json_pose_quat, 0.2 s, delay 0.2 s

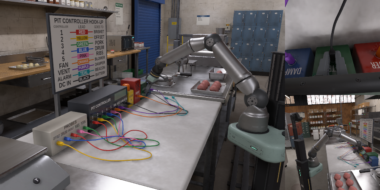R 395 -592 55, 30 -31 -90, 72 69 0, 12. Camera 1083 930 478, -38 -89 -26, -92 39 1
{"arm": {"position": [0.395, -0.592, 0.055], "rotation": [0.203, 0.385, 0.896, -0.085], "gripper": 0.012}}

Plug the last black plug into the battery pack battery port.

{"arm": {"position": [0.395, -0.592, 0.054], "rotation": [0.204, 0.385, 0.896, -0.086], "gripper": 0.027}}
